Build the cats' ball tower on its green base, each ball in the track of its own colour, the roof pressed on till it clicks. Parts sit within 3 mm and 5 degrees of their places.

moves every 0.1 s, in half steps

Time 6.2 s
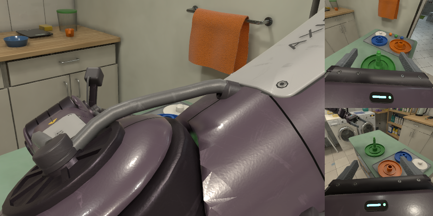C525 R609558467407534483479492597110e677465441 L483577405522529593597505475110e499529274

R500498496 L500498498
B500498504
B501494514
B503488528
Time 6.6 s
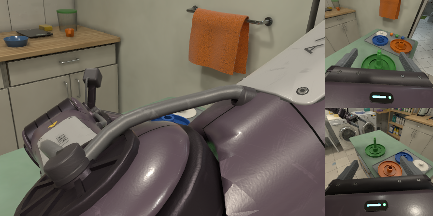C525 R605558468408534480476492597110e676465443 L482577403520529594597505478110e501529274

B505481542
B507476553
L504500502 B508473561
B508470567
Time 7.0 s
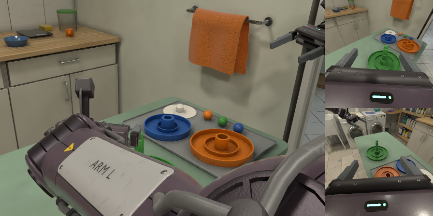C525 R587558476413534465460492591110e662465462 L476577391503529596600505495110e515529267

B509469571
B509469572
B509470570
B508472564
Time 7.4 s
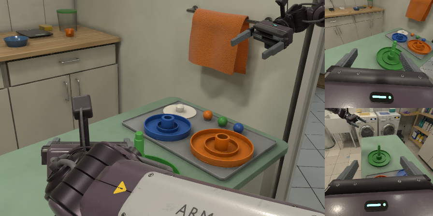C525 R562558481422534447441492581110e638465484 L473577374482529594598505517110e538529261

B507476556
B505480546
B504485533
B502491519
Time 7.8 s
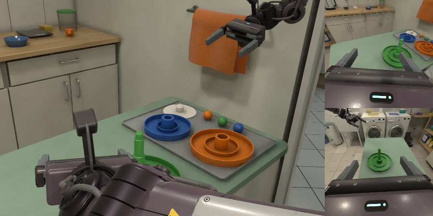C525 R547558482430534437432492572110e619465495 L472577364471529591596505529110e553529261

B501497507
L502498496
hold
hold
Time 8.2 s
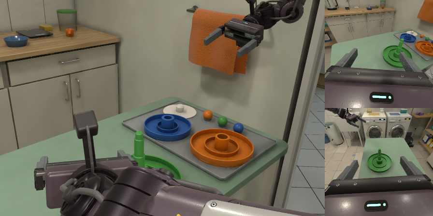C525 R546558481430534437431492572110e618465496 L472577363470529591595505530110e554529261

hold
R505504518498514494460
R510508533497526488460
R514512535497530488460
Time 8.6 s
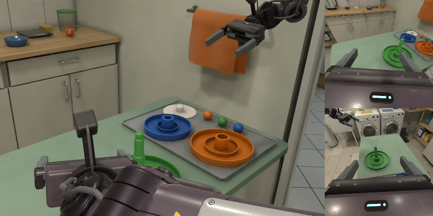C525 R547559487425537446441497580110e618464495 L472577364470529591595505530110e554529261

R512518533497532488500
R510522533495532486500
R510526533495532486460
R510528531497532486472
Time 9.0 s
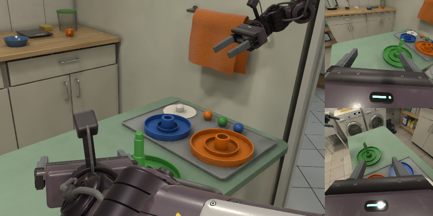C525 R549565494418544464462505592060e619463495 L472577363470529591595505530110e554529261

R510528529497532486500
R510530529497532486500
R511530527497532486500
R511532525497532488500
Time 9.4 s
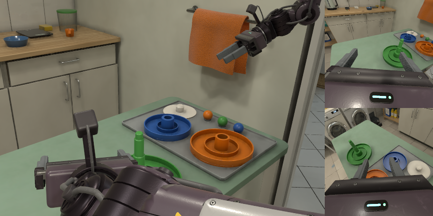C525 R551571500416551481484511598054e619463495 L472577364470529591595505530110e554529261

R513532525497532486500
R511532525497532486500
R511532525497532486500
R511534523495530486500
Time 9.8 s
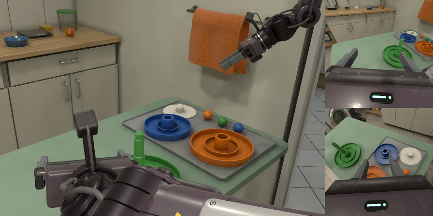C525 R553580507421561501513514598054e620464495 L472577364470529591595505530110e554529261

R511534521495530486500
R511534521497532488500
R513534521497532486500
R513536521497532486500
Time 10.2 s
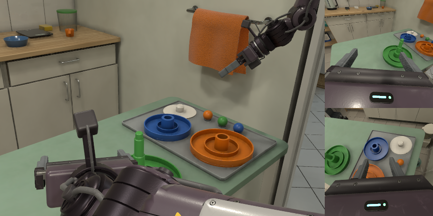C525 R555588512430569517537515592054e620466496 L472577364470529591595505530110e554529261

R513536519497532486500
R513536517495532486500
R511534517495532486500
R511536517497532486500
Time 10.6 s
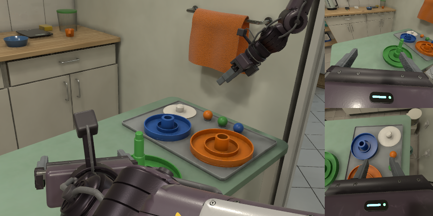C525 R557597516444577530560513579054e620470497 L472577364470529591595505530110e554529261

R513534517497532486500
R513536515497532486500
R513536515497530486500
R513536513495530486500
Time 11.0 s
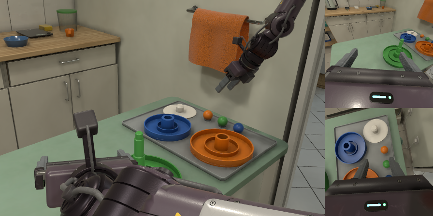C525 R560605520461583539578507562054e620476499 L472577364470529591595505530110e554529261

R513534513495532486500
R513534513497532486500
R514534509497530486500
R508520504498518492500
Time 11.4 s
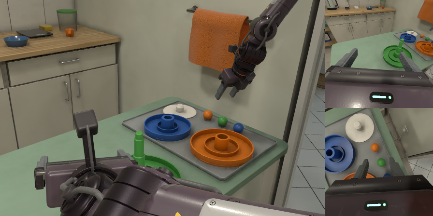C525 R562613523479587544590501543054e618486500 L472577364470529591595505530110e554529261

hold
hold
R502496496500500500500
hold
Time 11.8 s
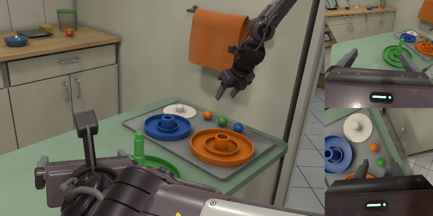C525 R562613523479587544591500542054e618487500 L472577363470529591595505530110e554529261

R500500498 L502500498
R502510498e500514500 L502510498e498512502
R502524498e500530500 L502526498e498528502
R502538498e500542500 L502538498e498540502
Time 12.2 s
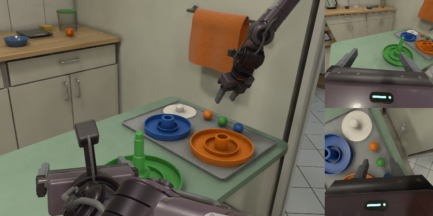C525 R562617523479587544591500542054e618490500 L472581363470529591595505530110e554531261

R500542498e498546500 L500540498e498544504
R502536498e500542500 L502536498e498542502
R502524498e500528500 L502524498e498530500
Re498512500
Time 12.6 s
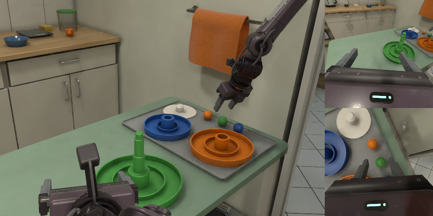C525 R562624523479587544591500542054e618498500 L472588364470529591595505530110e554540261

L502500496
hold
L502500498
hold
R502506500
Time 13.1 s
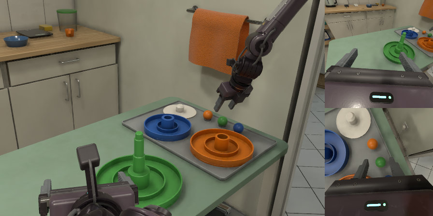C525 R562624523479587544591500542054e618498500 L472588363470529591595505530110e554540260

R504526502
R506544502500502500500
R506548502
R506542500
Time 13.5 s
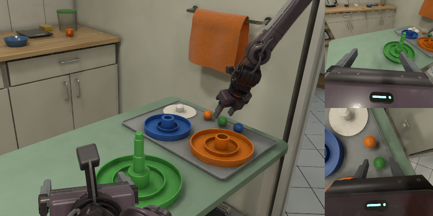C525 R563633524480588544591500541054e617505501 L472588363470529591595505530110e554540260

R504534498500500500500
R502524498500500500471
R500516498
R502508498
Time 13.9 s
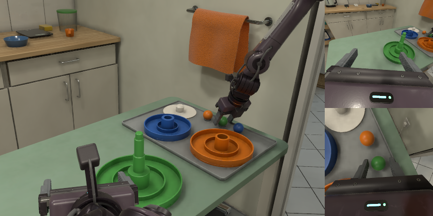C525 R563639524480588544591500541054e616511501 L472588363470529591595505530110e554540260

R502502498
hold
hold
hold
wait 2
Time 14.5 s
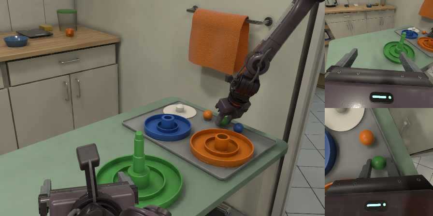C525 R563640524480588544591500541036e616511500 L472588363470529591595505530110e554540260

hold
R502496498
hold
hold
R498472492500496500500
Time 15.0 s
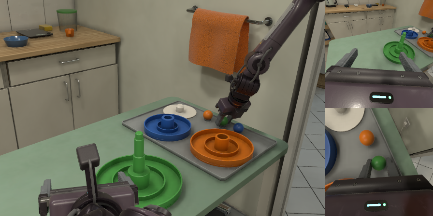C525 R563639524480588544591500542036e616511501 L472588363470529591595505530110e554540260

R493448482500490500500
R477444455500480500500
R460454424500472500500
R451468409500468500500
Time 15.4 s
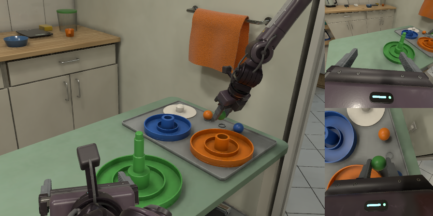C525 R557628512473588540583500556036e617503501 L472588363470529591595505530110e554540260

R449480405500468500500
R449486403500468500500
R450492401500468500500
R450496401498468500500
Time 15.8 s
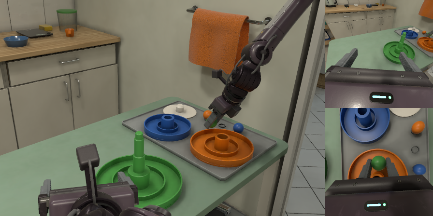C525 R545626490465588532566500575036e616507501 L472588363470529591595505530110e554540260

R449498403498468500500
R449500403500468500500
R450502401500470500500e474558493
R450504401500470502500
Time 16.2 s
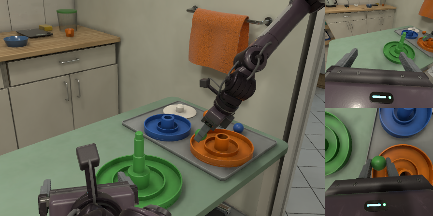C525 R533626469458588522546500589036e612519500 L472588363470529591595505530110e554540260

R452506401500468500500
R454510401498468500500
R451510403498468500500
R453512403500468500500
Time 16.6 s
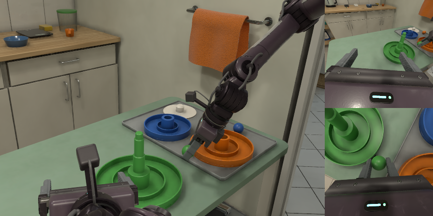C525 R522628447454588511523500597036e605533495 L472588363470529591595505530110e554540261

R455512405500470500500
R462514422500474500500
R473512442498480500500
R488506469
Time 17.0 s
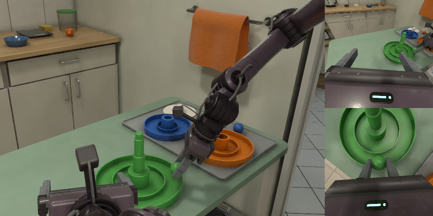C525 R515631431454589502505500600036e596543489 L472588363470529591595505530110e554540261

R496500492500498502500
hold
hold
hold
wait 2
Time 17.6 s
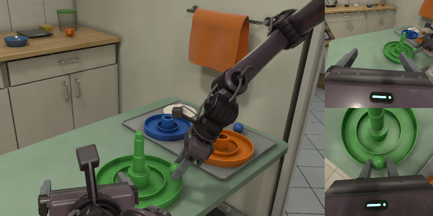C525 R514631431453588502505500600036e596544488 L472588363470529591595505530110e554540261

R502500502
hold
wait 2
R498510502
R496520504500502500500
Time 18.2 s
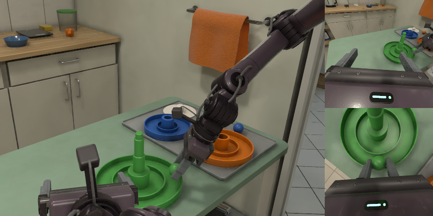C525 R514633431453588503505500600036e596544488 L472588363470529591595505530110e554540261

R496526502
R500530502
R502524500
R502516500500500500512
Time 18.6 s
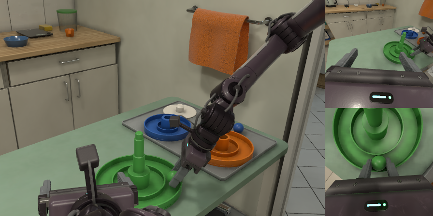C525 R513639432453588503506500600036e595547486 L472588363470529591595505530110e554540261

R502510500
R502502500
hold
hold
hold
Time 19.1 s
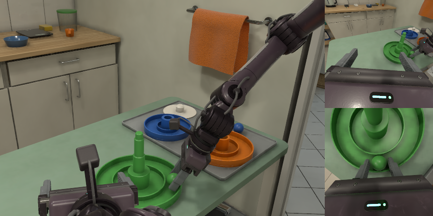C525 R513640432453588503506500600048e595547486 L472588363470529591595505530110e554540260

R510476505500504500500
R521452513500512500500
R538448538502522502500
R554454563502528502514
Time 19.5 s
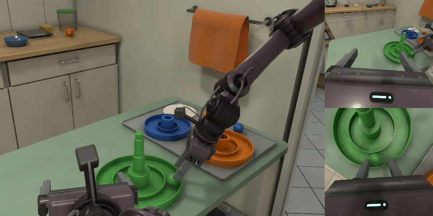C525 R518632436453588507515500599048e599543490 L472588363470529591595505530110e554540261

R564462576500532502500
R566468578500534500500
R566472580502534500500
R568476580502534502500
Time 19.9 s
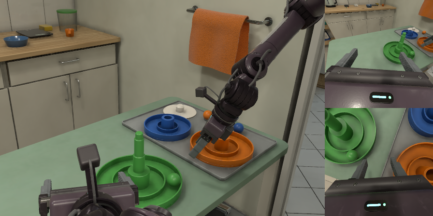C525 R532624453456588519540500592062e609528497 L472588363470529591595505530110e554540261

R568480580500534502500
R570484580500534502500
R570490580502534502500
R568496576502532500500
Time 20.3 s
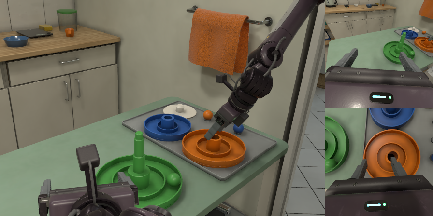C525 R546621471461587531562500578062e615512500 L472588363470529591595505530110e554540261

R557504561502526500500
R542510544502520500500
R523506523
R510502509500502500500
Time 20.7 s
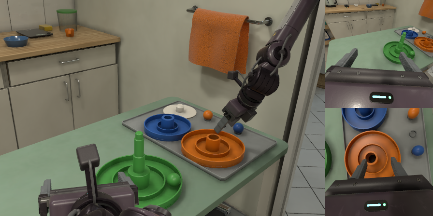C525 R555622482466587537573500568062e617505501 L472588363470529591595505530110e554540261

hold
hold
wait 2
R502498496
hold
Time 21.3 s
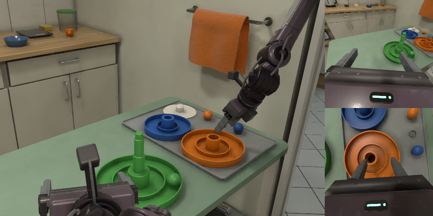C525 R556622481466587536573500568062e617505501 L472588363470529591595505530110e554540261

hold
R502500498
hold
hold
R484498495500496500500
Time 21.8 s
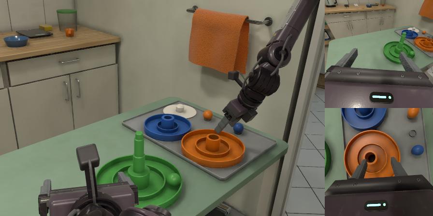C525 R556622481466587536573500568062e617505501 L472588363470529591595505530110e554540261

R468498492500490500500
R466500492500488500500
R470500492500490500500
R482498495500494500500
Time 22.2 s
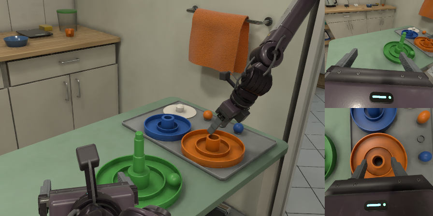C525 R548622480463587534568500574062e616509501 L472588363470529591595505530110e554540261

hold
hold
hold
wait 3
R504500500
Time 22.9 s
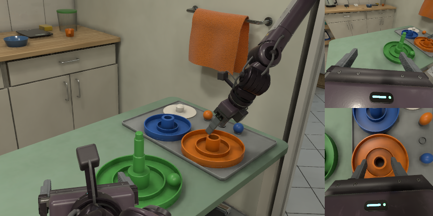C525 R548622480463587533567500574062e616509501 L472588363470529591595505530110e554540261

hold
hold
hold
R500518502
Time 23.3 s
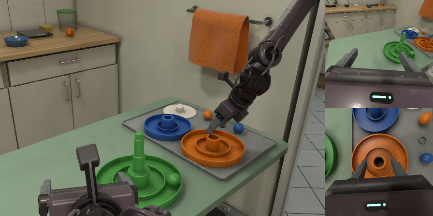C525 R548622480463587533567500574062e616509501 L472588363470529591595505530110e554540261

R498536504
R498540502
R498536502
R500530500
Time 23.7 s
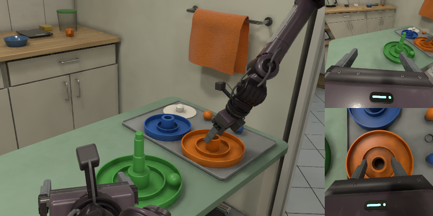C525 R547632481463587533567500574062e615516500 L472588363470529591595505530110e554540261

R502522498500500500472
R502514498
R502508500
R502504500
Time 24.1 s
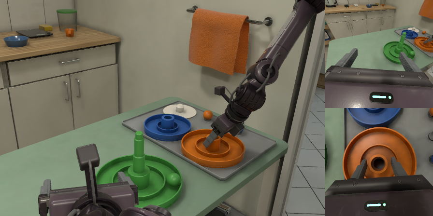C525 R547635481463587533567500574061e615519499 L472588363470529591595505530110e554540261

hold
hold
R502498498
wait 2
R498472496500496500500
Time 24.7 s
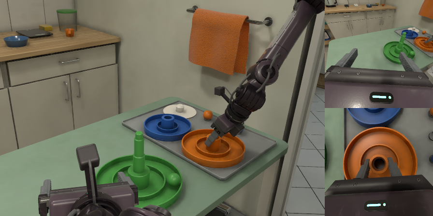C525 R547635481463587533567500574045e615520499 L472588363470529591595505530110e554540261

R492442492500492500500
R473424478500486502500
R456416463500482502500
R446414455502480500500
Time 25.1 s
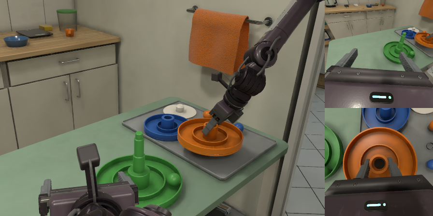C525 R543623477460587530561501579045e615511501 L472588363470529591595505530110e554540261

R443418451502478500500
R439422448500478500500
R437426448500478500500
R435430446500478500500
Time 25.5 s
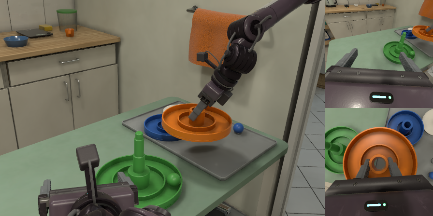C525 R528603465456587522545500589045e611514500 L472588363470529591595505530110e554540261

R435434444500478500500e441554489
R431438442500478500500e427558484
R427442440500478500500
R426452436500478500500e408546469
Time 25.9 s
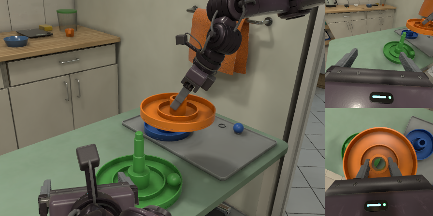C525 R512589452453587514529500596045e596527497 L472588363470529591595505530110e554540260

R424464434500478500500e404518470
R424486434500478500500e408498471
R425506438500480500500e420500467
R441522449500482502500e448512471
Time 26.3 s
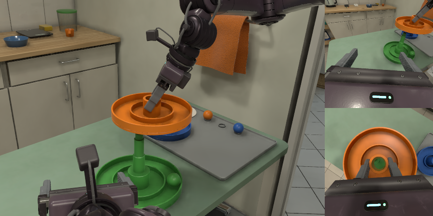C525 R494586438452587506513500599045e577529490 L472588363470529591595505530110e554540260

R464532466500486502500
R485522485
R500508498
hold
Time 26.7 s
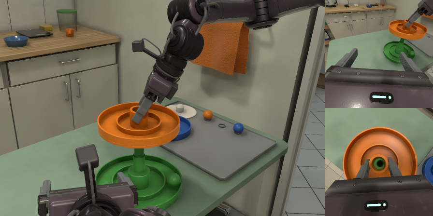C525 R489591433451587503506500600045e573531487 L472588363470529591595505530110e554540260

hold
hold
hold
hold
R502498500500498500500
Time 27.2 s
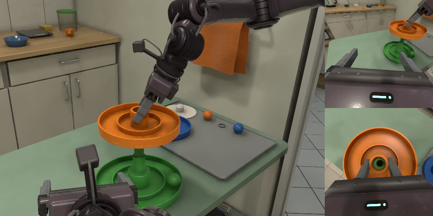C525 R489591433451587503507500600045e573531487 L472588363470529591595505530110e554540260

hold
hold
hold
R504510500
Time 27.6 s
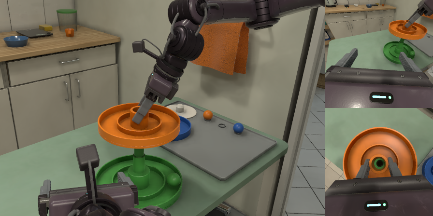C525 R489591433451587503506500600045e574531487 L472588363470529591595505530110e554540260

R504524502
R502538502
R502546500
R504554500
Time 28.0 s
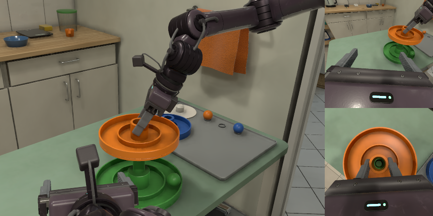C525 R489601434451587503506500600045e575534487 L472588363470529591595505530110e554540260

R502552500500500502500
R502544500
R504532498
R504526500
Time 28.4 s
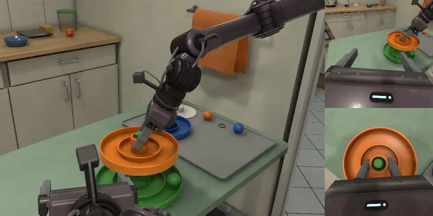C525 R489610434451587503506500600045e577537486 L472588363470529591595505530110e554540260

R502522500
R502530500
R504542500
R504542500
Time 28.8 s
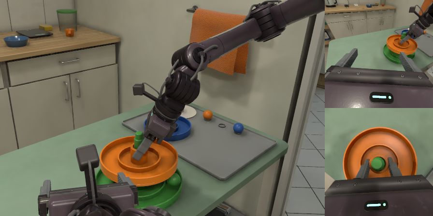C525 R489619434450587503506500600045e577539485 L472588363470529591595505530110e554540260

R502534500
R502524500
R504514500500500500513
R502506500
